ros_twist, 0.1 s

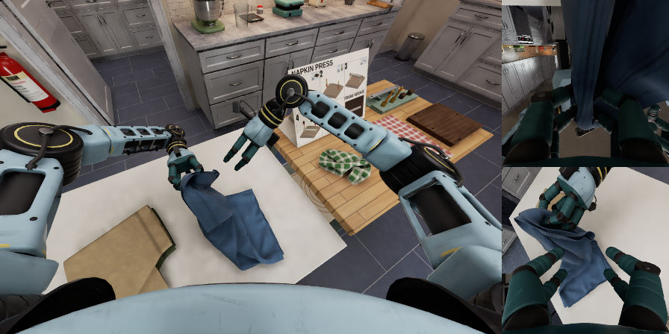R 434 41 245, -20 60 -78, 90 -21 -38, 57, tips 19 -37 131, 19 36 131, -19 36 131, -19 -36 131. L 351 161 212, -87 -49 0, 49 -87 0, 0, tips 18 8 128, 19 -8 129, -19 -10 130, -19 6 128. Base. Head 0 54. Camera 127 1 621, 58 0 -81, 0 -100 0

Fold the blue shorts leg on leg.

right_twist: {linear: {x: 0.019, y: 0.012, z: -0.037}, angular: {x: 0.26, y: -0.17, z: 0.28}}
right_gripper: {position: 0.057}
right_thumb: {thumb_x: 0.000, thumb_y: 0.000, thumb_z: 0.000}
right_index: {index_x: 0.000, index_y: 0.000, index_z: 0.000}
right_middle: {middle_x: 0.000, middle_y: 0.000, middle_z: 0.000}
right_ring: {ring_x: 0.000, ring_y: 0.000, ring_z: 0.000}
left_twist: {linear: {x: 0.000, y: 0.000, z: 0.000}, angular: {x: 0.00, y: 0.00, z: 0.00}}
left_gripper: {position: 0.000}
left_thumb: {thumb_x: 0.000, thumb_y: 0.000, thumb_z: 0.000}
left_index: {index_x: 0.000, index_y: 0.000, index_z: 0.000}
left_middle: {middle_x: 0.000, middle_y: 0.000, middle_z: 0.000}
left_ring: {ring_x: 0.000, ring_y: 0.000, ring_z: 0.000}
cmd_vel: {linear: {x: 0.000, y: 0.000}, angular: {z: 0.00}}
head: {pan: 0.00, tilt: 0.00}
